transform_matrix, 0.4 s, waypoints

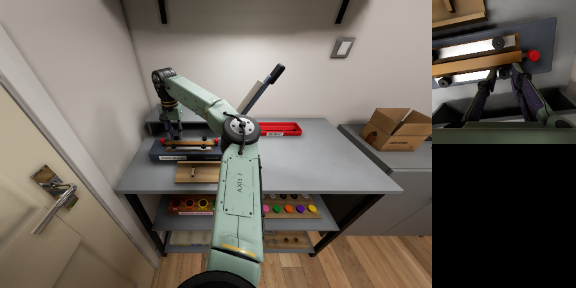R 829 188 93, 0 0 -100, 17 99 0, 29. Base. Head 0 38. Camera 242 1 509, 78 1 -62, 1 -100 0
matrix: -0.986 0.165 -0.003 0.829 0.165 0.986 -0.001 0.188 0.003 -0.002 -1.000 0.093; gripper: 0.029
base: 0.000 0.000 0.000
head: 0.008 0.671

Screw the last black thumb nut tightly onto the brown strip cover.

matrix: -0.986 0.167 -0.003 0.829 0.167 0.986 -0.002 0.189 0.002 -0.003 -1.000 0.093; gripper: 0.014
